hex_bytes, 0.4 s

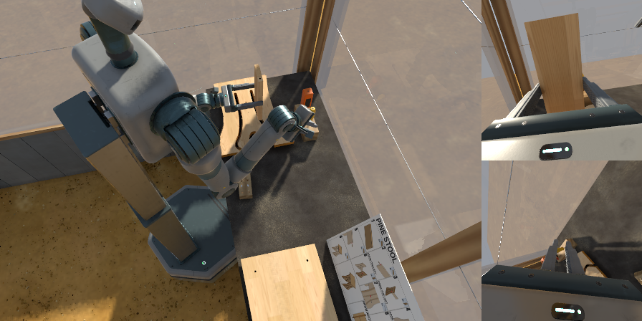R 227 1033 704, 52 77 38, -58 64 -50, 20. L 29 1158 988, 99 0 16, 16 0 -99, 100. Base. Camera 2099, -4 88 48, 100 5 0

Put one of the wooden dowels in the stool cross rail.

8058027FF800800800D8E8018058018008008004CA823B58863
